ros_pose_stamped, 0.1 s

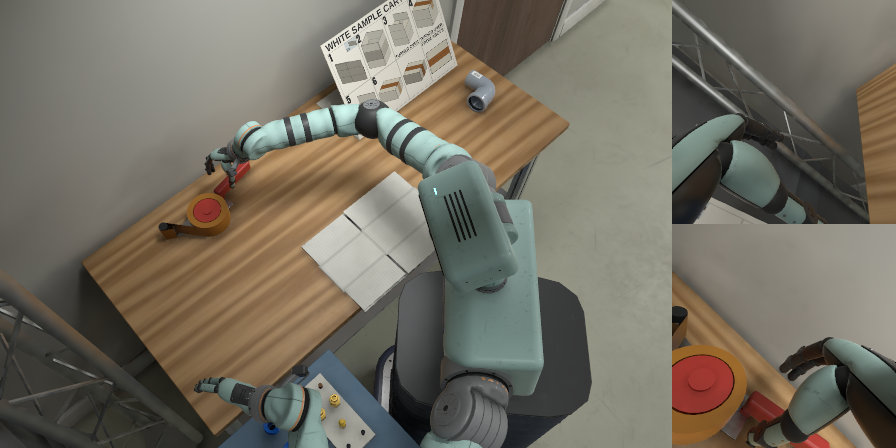R 666 -384 111, 13 23 -96, 85 -52 -1, 63, tips 13 2 105, 18 77 106, 4 77 105. L 517 202 246, 41 -7 -91, -89 16 -42, 81, tips 13 10 103, 18 -89 104, 3 -89 105. Base. Camera 234 466 1419, 8 -49 -87, -99 -10 -4
right_pose: {position: {x: 0.6657, y: -0.3838, z: 0.1111}, orientation: {x: -0.864, y: -0.486, z: -0.114, w: 0.068}}
right_gripper: {position: 0.0629}
right_thumb: {thumb_x: 0.0129, thumb_y: 0.0016, thumb_z: 0.1047}
right_index: {index_x: 0.0177, index_y: 0.0768, index_z: 0.1056}
right_middle: {middle_x: 0.0035, middle_y: 0.0773, middle_z: 0.1053}
left_pose: {position: {x: 0.5169, y: 0.2017, z: 0.2461}, orientation: {x: -0.627, y: 0.749, z: -0.164, w: 0.138}}
left_gripper: {position: 0.0806}
left_thumb: {thumb_x: 0.0127, thumb_y: 0.0103, thumb_z: 0.1033}
left_index: {index_x: 0.0178, index_y: -0.0890, index_z: 0.1043}
left_middle: {middle_x: 0.0034, middle_y: -0.0895, middle_z: 0.1053}
base: {forward: 0.0000, left: 0.0000, turn_left: 0.000}

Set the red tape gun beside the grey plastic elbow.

right_pose: {position: {x: 0.6766, y: -0.3973, z: 0.0761}, orientation: {x: -0.865, y: -0.484, z: -0.114, w: 0.065}}
right_gripper: {position: 0.0530}
right_thumb: {thumb_x: 0.0129, thumb_y: 0.0126, thumb_z: 0.1047}
right_index: {index_x: 0.0177, index_y: 0.0708, index_z: 0.1056}
right_middle: {middle_x: 0.0035, middle_y: 0.0733, middle_z: 0.1053}
left_pose: {position: {x: 0.5169, y: 0.2019, z: 0.2461}, orientation: {x: -0.627, y: 0.749, z: -0.164, w: 0.138}}
base: {forward: 0.0001, left: 0.0000, turn_left: 0.000}
